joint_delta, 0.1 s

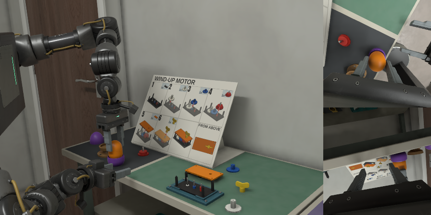R joints 26 43 -89 122 35 -20 28, 433 -70 830, 71 68 -17, -69 72 0, 66. L joints 101 4 -113 110 -65 3 -32, 434 43 873, 0 -1 -100, -72 -70 0, 48. Torso joints 703. Camera 404 -1105 1271, 17 96 -23, 98 -18 -6

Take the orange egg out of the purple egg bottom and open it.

R500500500499500500501500 L523490518478489538493493
